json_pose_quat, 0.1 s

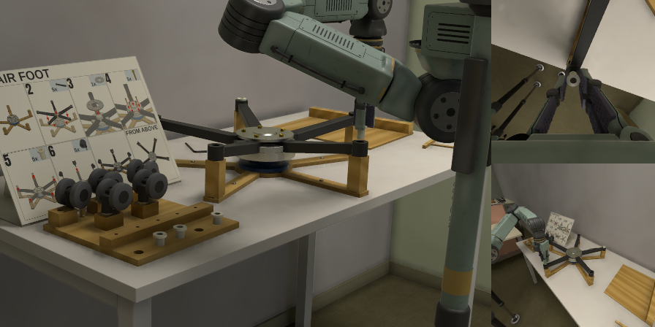R 490 -171 166, 0 -1 -100, 33 -94 1, 22. Base. Camera -387 1250 513, 62 -74 -26, -76 -65 3
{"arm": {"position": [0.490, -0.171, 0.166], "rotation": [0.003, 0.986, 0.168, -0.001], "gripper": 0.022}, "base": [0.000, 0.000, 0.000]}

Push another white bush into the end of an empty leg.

{"arm": {"position": [0.490, -0.171, 0.161], "rotation": [0.007, 0.986, 0.168, 0.000], "gripper": 0.000}}
